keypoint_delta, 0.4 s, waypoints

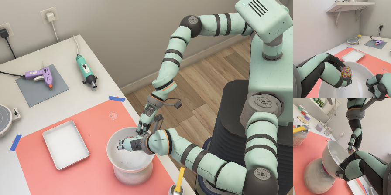R -16 1041 643, -18 95 -25, -56 -31 -77, 0, tips 12 31 104, 17 42 105, 4 44 104. L -64 988 574, -14 83 54, 97 0 25, 30, tips 13 -17 105, 18 -61 105, 3 -59 106. Camera 1192, 0 79 62, 100 1 0

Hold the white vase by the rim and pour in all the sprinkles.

R500500499500500501499500502t501510496i499491497m500499500 L511524470466451548494452552t501487498i499508498m500505499
